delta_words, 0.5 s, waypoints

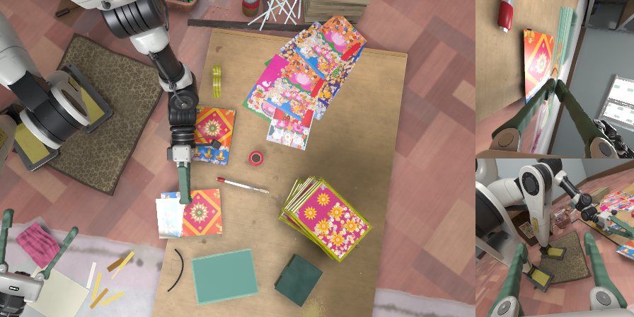R -442 833 -34, 26 14 95, 88 36 -30, 124. L -153 1058 24, 1 30 -95, 1 -95 -30, 1. Camera 1138, 0 99 13, 100 0 0

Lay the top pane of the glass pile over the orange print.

R right 0 L down 6 tipaway 1 open 23
